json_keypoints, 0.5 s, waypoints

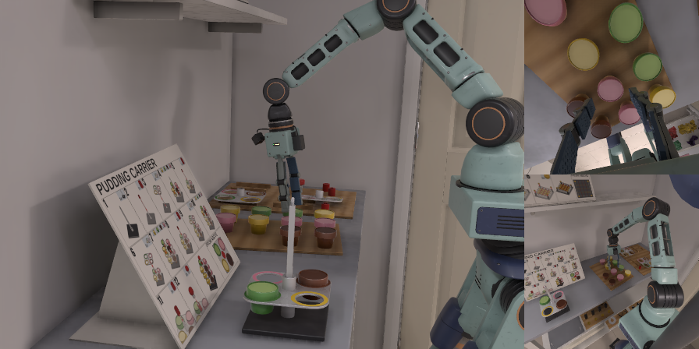R 487 -96 97, -18 4 -98, -26 -97 1, 67. Base. Camera 368 1407 474, 13 -97 -20, -99 -14 3
{"arm": {"points": [509.1, -101.1, 215.2, 498.8, -54.1, 97.0, 476.1, -137.9, 97.5]}, "base": [0.0, 0.0, 0.000]}

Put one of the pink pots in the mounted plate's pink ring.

{"arm": {"points": [509.5, -101.1, 178.3, 499.2, -53.9, 60.2, 476.4, -137.7, 60.6]}}
